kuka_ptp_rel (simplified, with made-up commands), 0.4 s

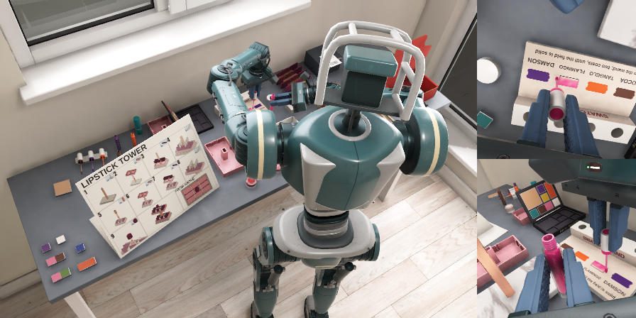R joints 65 17 -98 65 -9 30 -109, 516 106 138, 9 95 -29, 100 -9 0, 16. L joints 80 17 -104 49 -87 73 64, 594 170 97, -1 2 -100, -52 86 3, 16. Torso joints 479. Base. Camera -686 321 1366, 60 -5 -80, -4 -100 2

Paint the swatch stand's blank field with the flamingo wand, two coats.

R: PTP_REL {A1 0.06, A2 0.06, A3 -0.04, A4 0.27, A5 -0.03, A6 -0.22, A7 0.03}
R: GRIP(0.4)
L: PTP_REL {A1 0.51, A2 2.91, A3 -0.31, A4 4.14, A5 -0.48, A6 -0.39, A7 1.24}
L: GRIP(0.0)
